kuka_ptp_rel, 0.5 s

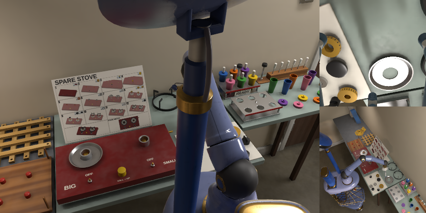R joints -24 54 -30 73 28 61 18, 627 65 105, -1 0 -100, 88 -47 -1, 142, tips 0 -82 147, 71 41 147, -71 41 147. Torso joints 575. Base. Camera -416 198 948, 78 2 -63, 2 -100 -1

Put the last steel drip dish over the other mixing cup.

PTP_REL {A1 13.92, A2 11.48, A3 1.72, A4 -21.34, A5 -0.28, A6 8.24, A7 -4.75}
